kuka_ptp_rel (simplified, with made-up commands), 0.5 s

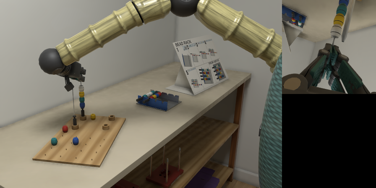R joints 124 -15 29 64 -74 -95 126, 907 -8 203, 24 -87 -44, 96 26 0, 2. Torso joints 558. Base. Camera 97 914 541, 47 -82 -33, -87 -50 1

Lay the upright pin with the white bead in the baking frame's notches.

PTP_REL {A1 1.11, A2 0.70, A3 1.14, A4 0.00, A5 -0.56, A6 -1.04, A7 -1.01}
GRIP(0.3)
